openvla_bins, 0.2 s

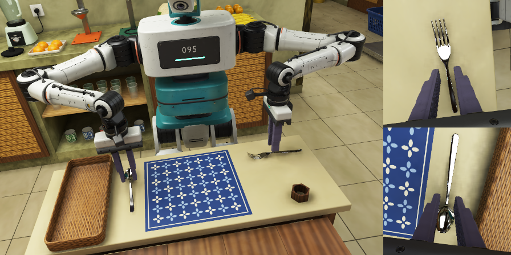R -197 153 970, 8 83 55, -98 16 -10, 24. L 276 58 1044, 8 83 55, -11 -55 83, 24. Base. Camera 694, -8 -83 -55

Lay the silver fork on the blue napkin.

128 128 128 128 128 128 49 128 128 128 128 128 128 48 128 128 128
